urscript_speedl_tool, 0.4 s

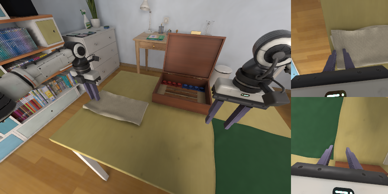R 263 335 236, -1 100 1, -94 -1 34, 52. L -284 413 457, 0 100 0, 94 -1 -33, 26. Base. Head 0 42. Camera 432, 0 67 74, 100 0 0

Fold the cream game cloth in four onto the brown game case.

speedl(in_tool([0.000, 0.000, 0.000, 0.00, 0.00, 0.00]), a=5) # right
rq_move(152) # right
speedl(in_tool([0.000, 0.000, 0.006, 0.00, 0.00, 0.00]), a=5) # left
rq_move(203) # left
set_base([0.000, 0.000, 0.000])
set_head([0.00, 0.00])
